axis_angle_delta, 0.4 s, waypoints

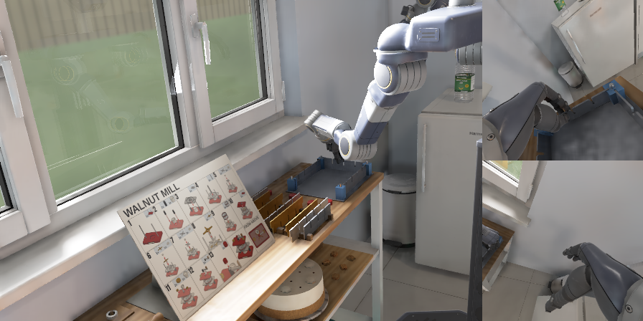R 460 -374 422, 0 0 -100, 100 0 0, 96, tips 15 -12 123, 21 106 124, 4 106 125, -13 107 122, -28 104 102. L 544 -107 51, -2 -13 -99, -28 95 -11, 0, tips 14 -39 124, 24 -53 126, 6 -54 125, -10 -43 56, -22 -42 51. Base. Camera -590 1290 706, 74 -59 -33, -65 -75 -10

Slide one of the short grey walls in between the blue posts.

right position: -0.1 0.1 0.0; rotation: -0.67 -0.74 0.04 0.1
left position: -0.1 0.0 -0.1; rotation: 0.18 -0.98 0.10 0.1; thumb: 0.1 -0.7 -0.3; index: -0.1 0.4 -0.1; middle: 0.0 0.3 -0.1; ring: 0.0 0.1 0.0; little: 0.0 0.0 0.0
base: 0.0 0.0 0.0
